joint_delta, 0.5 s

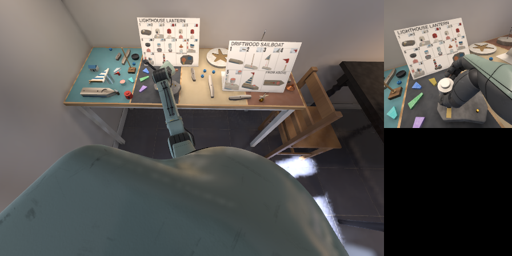R joints -50 31 77 -13 -56 72, 589 604 129, 6 67 -74, 100 -9 0, 59, tips 19 17 149, 31 95 150, 8 95 150, -13 49 76. Torso joints 667. Base. Head 33 63. Camera 83 35 788, 38 25 -89, 54 -84 0

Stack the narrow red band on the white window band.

R507488540511474485504t500499500i500503500m500502500r500499503 B500500500 E499500
